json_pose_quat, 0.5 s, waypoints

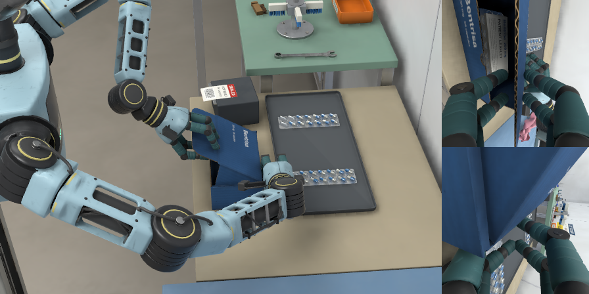R 579 -10 861, 11 90 -42, 5 42 91, 0, tips 18 -4 131, 19 7 132, -19 6 131, -19 -6 131. L 438 22 935, 75 -15 -64, 63 -11 77, 19, tips 19 18 131, 19 -17 131, -19 -17 131, -19 18 131. Base. Camera 227 -1233 1961, 15 76 -63, 98 -21 -3
{"right": {"position": [0.579, -0.010, 0.861], "rotation": [0.032, 0.048, 0.842, 0.536], "gripper": 0.000, "thumb": [0.018, -0.004, 0.131], "index": [0.019, 0.007, 0.132], "middle": [-0.019, 0.006, 0.131], "ring": [-0.019, -0.006, 0.131]}, "left": {"position": [0.438, 0.022, 0.935], "rotation": [0.327, 0.696, 0.580, 0.267], "gripper": 0.019, "thumb": [0.019, 0.018, 0.131], "index": [0.019, -0.017, 0.131], "middle": [-0.019, -0.017, 0.131], "ring": [-0.019, 0.018, 0.131]}, "base": [0.000, 0.000, 0.000]}

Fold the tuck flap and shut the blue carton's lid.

{"right": {"thumb": [0.018, 0.001, 0.129], "index": [0.019, -0.001, 0.128], "middle": [-0.019, -0.002, 0.128], "ring": [-0.019, 0.001, 0.128]}, "left": {"position": [0.452, 0.020, 0.943], "rotation": [0.307, 0.706, 0.586, 0.253], "gripper": 0.042, "thumb": [0.019, 0.029, 0.131], "index": [0.019, -0.028, 0.131], "middle": [-0.019, -0.030, 0.131], "ring": [-0.019, 0.029, 0.131]}}
